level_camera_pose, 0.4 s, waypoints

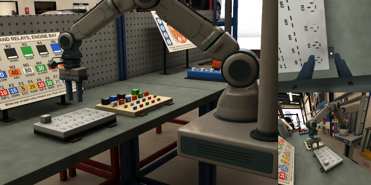R -260 304 1301, 0 100 0, -79 0 61, 43. Base. Camera 1247, -1 22 98, 100 4 0
R435576575500600500421500561043 B500500500

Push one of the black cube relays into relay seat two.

R457577610501600500421500562043
